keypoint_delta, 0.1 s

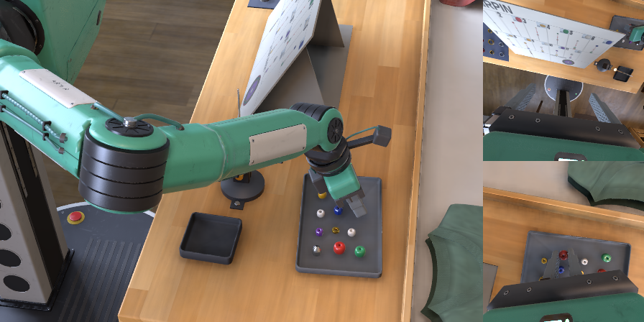R 164 1018 936, 39 92 7, 18 -1 -98, 18. L -29 682 1262, 0 100 0, -16 0 -99, 110. Camera 1901, -2 70 72, 100 3 0

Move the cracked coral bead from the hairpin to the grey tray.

R500511500501500495500500505 L500500500500500500500500500
